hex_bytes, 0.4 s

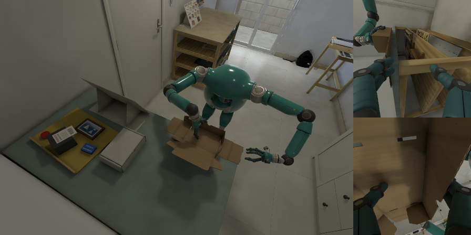R 235 909 686, 40 91 7, 46 -26 85, 101, tips 0 -60 145, 12 58 147, -12 57 147. L 563 995 555, -93 26 25, 25 97 -7, 75, tips 0 46 145, 12 -46 147, -12 -45 146. Base. Camera 1794, 5 75 66, 100 -7 0

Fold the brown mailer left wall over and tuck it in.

8008008008008008003A7800800800800800800800800800846754A298088027F8684800800800800800800800800800800800800
